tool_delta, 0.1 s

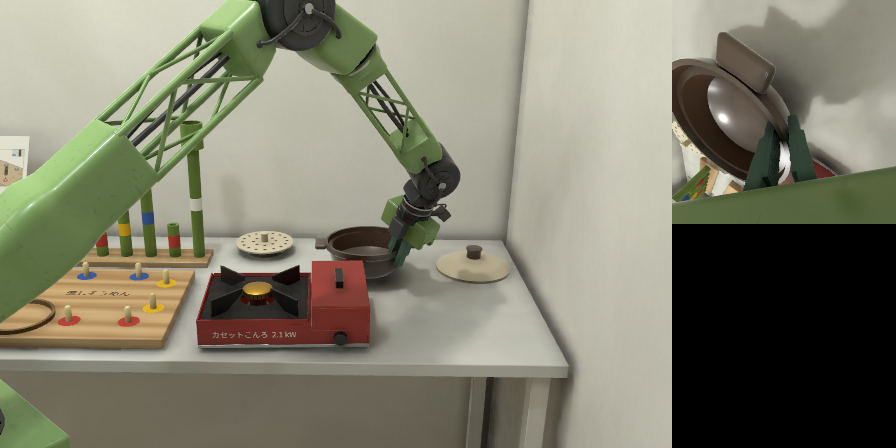R 123 618 1406, -26 93 25, 66 36 -66, 12. Base. Camera 668, 0 35 94, 100 -1 0

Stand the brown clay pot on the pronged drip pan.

R496479446502501500488 B500500500
